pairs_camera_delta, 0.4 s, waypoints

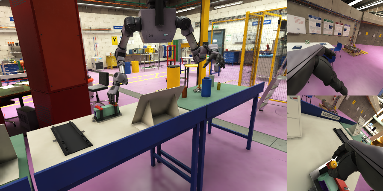R -236 57 1413, 3 96 28, -40 27 -88, 33, tips 15 22 124, 23 71 125, 5 71 126, -11 40 66, -27 38 59. L 442 -199 1117, -55 79 -26, -43 1 90, 96, tips 15 12 123, 26 -105 124, 5 -106 125, -16 -106 122, -40 -102 103. Base. Camera 569, -4 -96 -28

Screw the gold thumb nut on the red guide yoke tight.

R: position x=+0 y=+0 z=+1 rotation rx=-1.3 ry=-30.0 rz=-9.4 grip=+1 thumb thumb_x=+0 thumb_y=+0 thumb_z=+0 index index_x=+0 index_y=+0 index_z=+0 middle middle_x=+0 middle_y=+0 middle_z=+0 ring ring_x=+0 ring_y=+0 ring_z=+0 little little_x=+0 little_y=+0 little_z=+0 | L: position x=+0 y=+0 z=+0 rotation rx=-0.6 ry=+0.0 rz=+0.1 thumb thumb_x=+0 thumb_y=+0 thumb_z=+0 index index_x=+0 index_y=+0 index_z=+0 middle middle_x=+0 middle_y=+0 middle_z=+0 little little_x=+0 little_y=+0 little_z=+0 | base forward=+0 left=+0 turn_left=+0.0
